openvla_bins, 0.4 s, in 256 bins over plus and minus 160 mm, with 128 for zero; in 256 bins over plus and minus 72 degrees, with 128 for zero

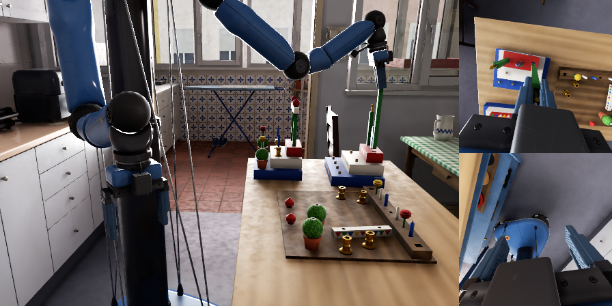R -180 140 719, 0 96 27, -83 16 -54, 94. L 553 -248 1323, 21 95 23, -15 27 -95, 13. Base. Camera 495, 0 -96 -27

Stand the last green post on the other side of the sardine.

128 128 128 128 128 128 255 130 137 131 128 128 128 0 128 128 128
